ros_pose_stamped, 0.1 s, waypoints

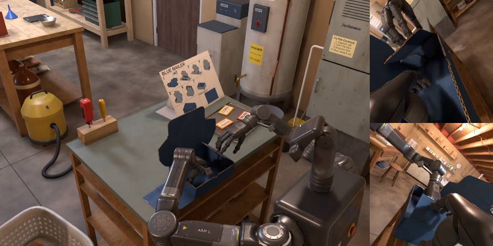R 490 -131 962, 8 44 -90, 18 88 44, 77, tips 15 4 124, 21 94 127, 4 97 125, -13 95 121, -27 89 109. L 528 31 876, 11 1 -99, -20 98 -1, 85, tips 14 4 124, 20 -95 125, 4 -96 125, -13 -96 122, -28 -97 106. Base. Camera -187 827 1874, 59 -59 -55, -70 -71 2
right_pose: {position: {x: 0.4901, y: -0.1310, z: 0.9624}, orientation: {x: 0.095, y: 0.969, z: 0.227, w: 0.019}}
right_gripper: {position: 0.0767}
right_thumb: {thumb_x: 0.0151, thumb_y: 0.0037, thumb_z: 0.1241}
right_index: {index_x: 0.0208, index_y: 0.0942, index_z: 0.1274}
right_middle: {middle_x: 0.0040, middle_y: 0.0966, middle_z: 0.1250}
right_ring: {ring_x: -0.0126, ring_y: 0.0952, ring_z: 0.1212}
right_little: {little_x: -0.0267, little_y: 0.0895, little_z: 0.1090}
left_pose: {position: {x: 0.5280, y: 0.0311, z: 0.8762}, orientation: {x: -0.100, y: 0.993, z: -0.001, w: 0.055}}
left_gripper: {position: 0.0849}
left_thumb: {thumb_x: 0.0136, thumb_y: 0.0041, thumb_z: 0.1242}
left_index: {index_x: 0.0205, index_y: -0.0954, index_z: 0.1250}
left_middle: {middle_x: 0.0039, middle_y: -0.0961, middle_z: 0.1251}
left_ring: {ring_x: -0.0126, ring_y: -0.0965, ring_z: 0.1217}
left_little: {little_x: -0.0278, little_y: -0.0968, little_z: 0.1059}
base: {forward: 0.0000, left: 0.0000, turn_left: 0.000}

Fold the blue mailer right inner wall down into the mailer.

right_pose: {position: {x: 0.4928, y: -0.1225, z: 0.9564}, orientation: {x: 0.101, y: 0.969, z: 0.224, w: 0.021}}
right_gripper: {position: 0.0696}
right_thumb: {thumb_x: 0.0150, thumb_y: 0.0101, thumb_z: 0.1241}
right_index: {index_x: 0.0208, index_y: 0.1015, index_z: 0.1248}
right_middle: {middle_x: 0.0040, middle_y: 0.0916, middle_z: 0.1250}
right_ring: {ring_x: -0.0126, ring_y: 0.0892, ring_z: 0.1212}
right_little: {little_x: -0.0277, little_y: 0.0862, little_z: 0.1089}
left_pose: {position: {x: 0.5277, y: 0.0339, z: 0.8602}, orientation: {x: -0.099, y: 0.994, z: 0.006, w: 0.050}}
left_gripper: {position: 0.0822}
left_thumb: {thumb_x: 0.0149, thumb_y: 0.0004, thumb_z: 0.1246}
left_index: {index_x: 0.0207, index_y: -0.0944, index_z: 0.1256}
left_middle: {middle_x: 0.0039, middle_y: -0.0963, middle_z: 0.1251}
left_ring: {ring_x: -0.0126, ring_y: -0.0966, ring_z: 0.1216}
left_little: {little_x: -0.0278, little_y: -0.0973, little_z: 0.1069}
